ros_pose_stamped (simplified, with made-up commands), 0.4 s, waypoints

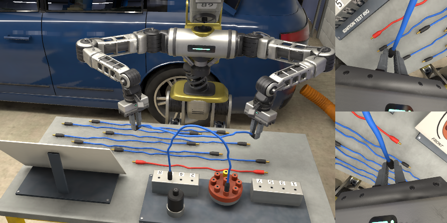R 413 -237 159, 7 6 -100, 71 -70 1, 15. L 409 228 157, 6 -7 -100, -72 -70 0, 15. Base. Camera 1454 17 970, -81 -10 -57, -12 99 0
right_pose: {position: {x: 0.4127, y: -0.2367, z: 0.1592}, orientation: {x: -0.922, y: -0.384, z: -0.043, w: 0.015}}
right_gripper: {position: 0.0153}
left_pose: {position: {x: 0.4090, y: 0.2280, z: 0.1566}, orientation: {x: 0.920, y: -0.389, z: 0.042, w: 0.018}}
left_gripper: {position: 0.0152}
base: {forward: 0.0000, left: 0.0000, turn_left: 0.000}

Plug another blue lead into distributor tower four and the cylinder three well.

right_pose: {position: {x: 0.4423, y: -0.1095, z: 0.1817}, orientation: {x: -0.947, y: -0.239, z: -0.209, w: 0.052}}
right_gripper: {position: 0.0002}
left_pose: {position: {x: 0.4318, y: 0.2765, z: 0.1758}, orientation: {x: 0.946, y: -0.243, z: 0.209, w: 0.054}}
left_gripper: {position: 0.0002}
base: {forward: 0.0001, left: 0.0000, turn_left: 0.000}
